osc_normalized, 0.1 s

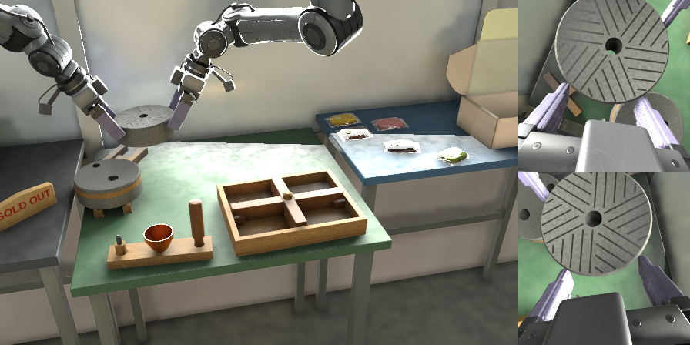R 400 -24 861, 4 49 -87, 100 -9 -1, 94. L 394 122 859, 8 -48 -87, -99 -16 0, 94. Base. Camera -728 40 1346, 84 -20 -51, -25 -97 -2

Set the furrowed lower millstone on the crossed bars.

[-0.082, -0.083, 0.008, 0.002, 0.002, 0.027, -1.00, -0.095, -0.077, 0.015, 0.003, 0.003, 0.028, -1.00, 0.000, 0.000, 0.000]
